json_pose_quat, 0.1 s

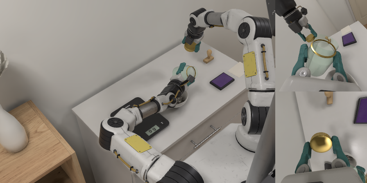R 572 -401 185, 32 -14 -94, -94 -20 -29, 54. L 468 -272 160, 34 -94 -6, -54 -14 -83, 68. Camera -247 511 1113, 57 -42 -71, -64 -77 -6
{"right": {"position": [0.572, -0.401, 0.185], "rotation": [0.050, -0.756, 0.630, -0.168], "gripper": 0.054}, "left": {"position": [0.468, -0.272, 0.160], "rotation": [0.081, 0.327, -0.651, 0.680], "gripper": 0.068}}

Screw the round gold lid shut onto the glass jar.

{"right": {"gripper": 0.045}, "left": {"position": [0.444, -0.296, 0.160], "rotation": [0.198, 0.435, -0.602, 0.640], "gripper": 0.055}}
